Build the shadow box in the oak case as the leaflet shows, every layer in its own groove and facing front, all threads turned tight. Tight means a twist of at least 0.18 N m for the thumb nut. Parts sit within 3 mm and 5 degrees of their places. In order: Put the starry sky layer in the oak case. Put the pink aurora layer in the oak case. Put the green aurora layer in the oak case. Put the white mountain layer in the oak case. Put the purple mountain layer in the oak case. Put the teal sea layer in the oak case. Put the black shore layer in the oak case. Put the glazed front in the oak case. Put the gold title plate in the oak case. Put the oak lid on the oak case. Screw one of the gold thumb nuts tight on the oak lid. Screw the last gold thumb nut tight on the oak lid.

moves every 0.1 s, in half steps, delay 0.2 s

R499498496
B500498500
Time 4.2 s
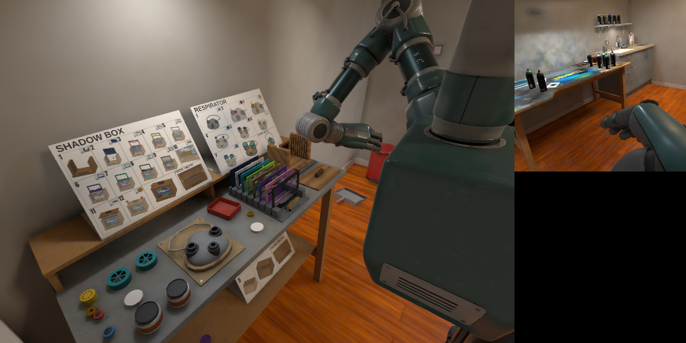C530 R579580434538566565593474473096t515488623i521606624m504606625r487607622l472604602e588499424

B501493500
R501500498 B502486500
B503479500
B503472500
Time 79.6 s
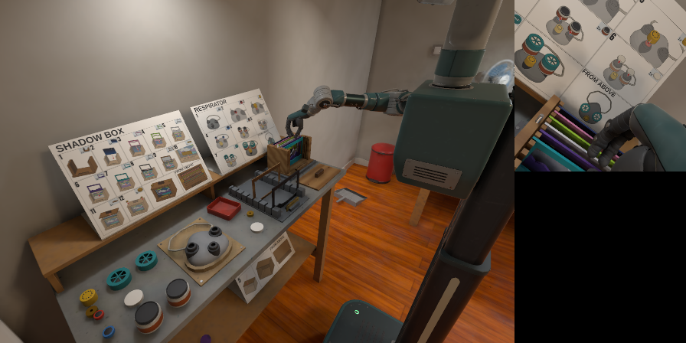C530 R538605516492599507423489563010t515534624i523560625m506559625r490541559l478541553e644571506

R478496384510502516500r500499505l501499504
R478498382508502515500m500501500r500500502l501500502
R478500382505500511500r500500502l500500502
R476500382500500502500
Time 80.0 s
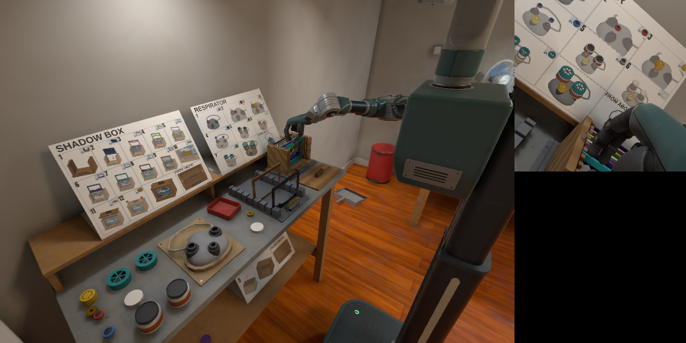C530 R534604494480597514426476563012t515534624i523561625m507560625r490540565l479539559e639576505

R474502383494500491500
R472502383490500486500e382504479
R472504385490500484500e379472484
R475508387489500482500e380454482
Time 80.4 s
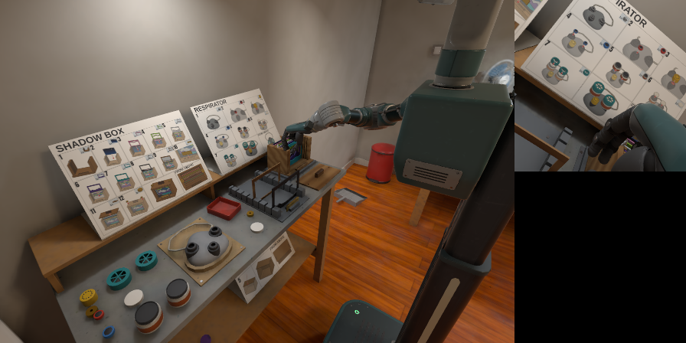C530 R529604470480597513426477563012t515533624i523561625m506561625r490540566l478539560e621584501

R476518393489500482500e390450477
R483540422490500486500e425460479
R489562455493502489500e463472492
R498564484e487480499
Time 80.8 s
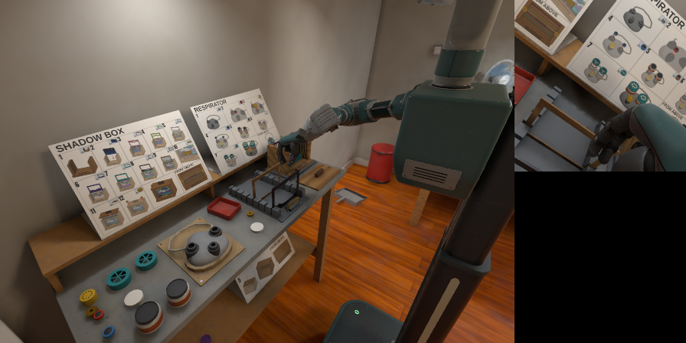C530 R524607449492599506424490564012t515533624i523561625m506561625r490540566l478539560e597577497

R501554494497500497500e497484503
R500536498e499486504
R500522498e499488502
hold
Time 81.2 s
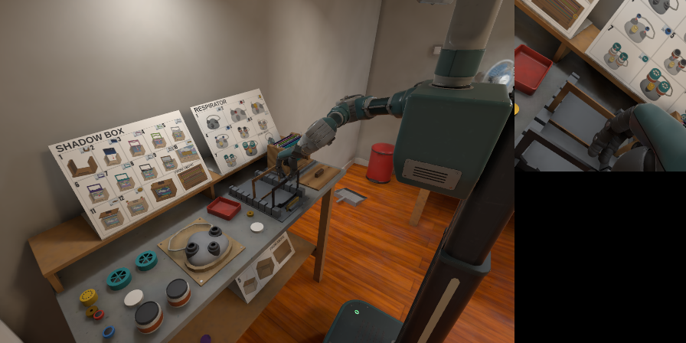C530 R524619445496600504424495565012t515533624i523561625m506561625r490540566l478539560e592572496

hold
hold
R503500497
R505502497t500501500i500498500m500498500
Rt500503500i500496500m500496500
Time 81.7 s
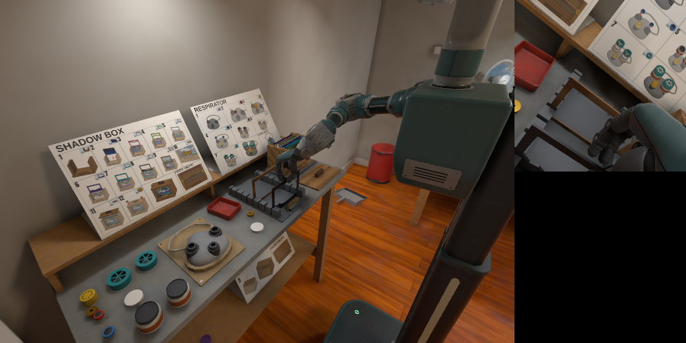C530 R524621446496600503424495565012t515533624i523561625m506561625r490540566l478539560e591570497

Rm500496500
Ri500496500m500495500
Rt500502500i500496500m500495500
Rt500502501i500496500m500495500
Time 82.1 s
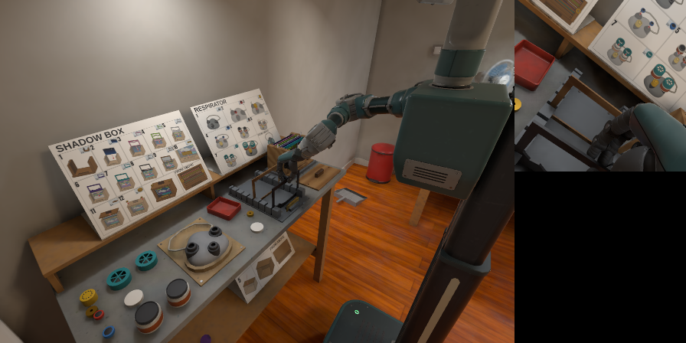C530 R524621445496600503424495565006t515536624i523557625m506557625r490540566l478539560e592571497

Rt500503501i500495500m500496500
Rt501500500i500499500m500499500
Rt501506498i499498499m500498499r500500499l501500499
Rt501511495i499497498m499496497r500500497l501500497
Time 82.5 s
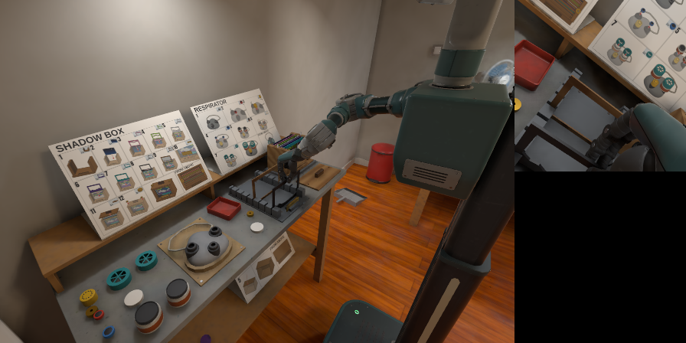C530 R524621445496600503424495565001t515537625i524552626m506552626r490540566l478539560e592571497

Rt501514495i499495498m499494497
Ri499495498r500500497l501500497
Ri499494498m500493497r500500497l501500497
Rr500500497
Rr500500497l500500498
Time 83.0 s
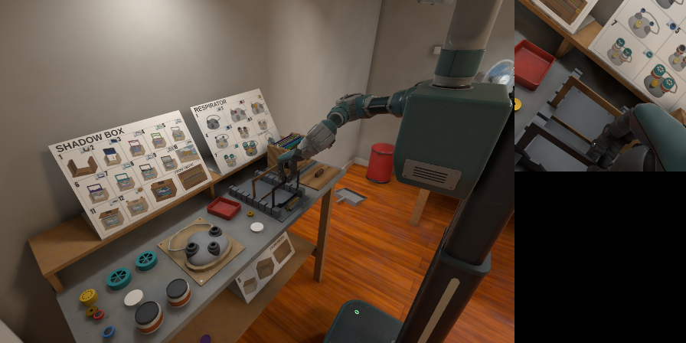C530 R524621445496600503424495565000t515539624i524552625m506552625r490540563l479539557e592571497

R501496496r500500497l500500498
R501488496
R499474496r500501498l500501498
R500454498e496466507
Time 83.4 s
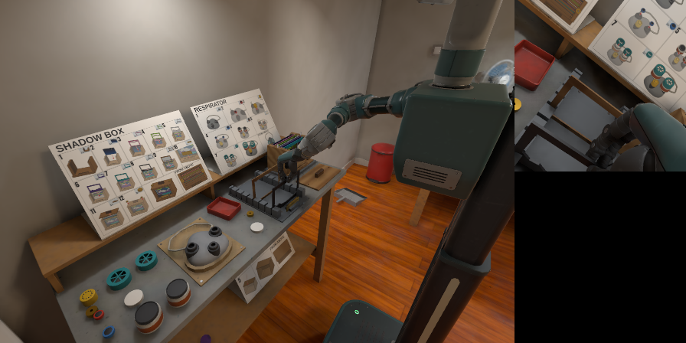C530 R525621445496600503424495565000t515538624i524552625m507552625r490540559l479539554e592571497

R499434496e490440511
R499410496r499501499l500501499e488424509
R501394496e491432506
R501384496e496418507
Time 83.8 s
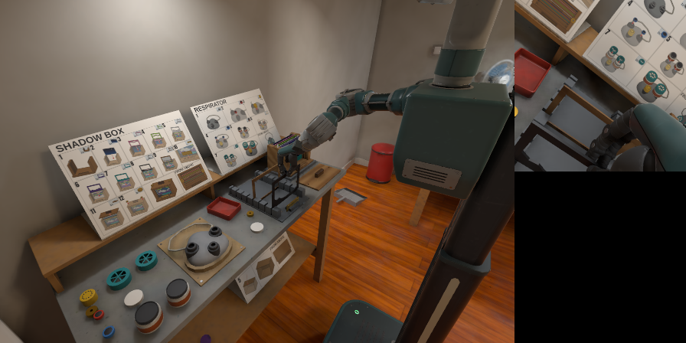C530 R524613445496600503424495565000t515538624i524552625m507552625r490541557l479540552e590564498

R502386501500498500500r500501499l500501500
R507398527e533418517
R516418558500500500500e565444532
R523452587
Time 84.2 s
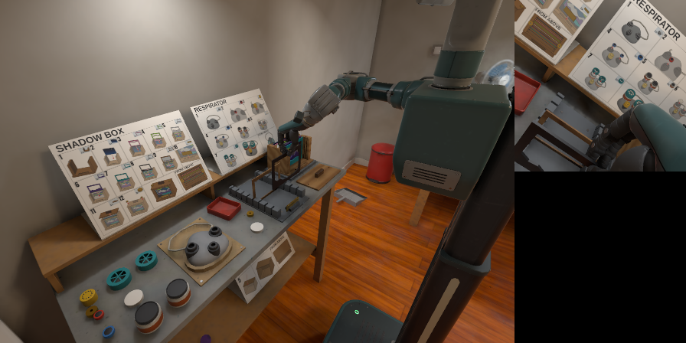C530 R524591446496600504424494565000t515538624i524552625m507552625r490542557l478541551e589548499

R527482603
R527498611
R525500611502500501500
R527500611e601526519
